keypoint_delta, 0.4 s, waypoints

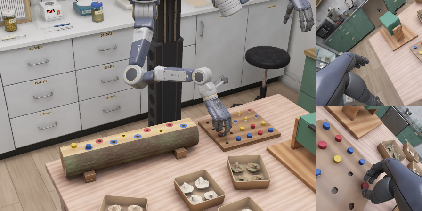R 250 1012 1517, 0 100 0, 58 0 -81, 18, tips 15 30 125, 24 63 125, 6 63 125, -10 40 66, -22 39 60. L 582 679 1829, 0 100 0, -47 0 88, 96, tips 15 12 123, 21 -106 124, 4 -106 125, -13 -107 122, -28 -104 102. Base. Camera 1915, 0 51 86, 100 1 0

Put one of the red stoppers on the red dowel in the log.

R499511501511501484490501514t500501499i500491500m500498500r500500500l500500500 L499500500501500500501499500 B500501500
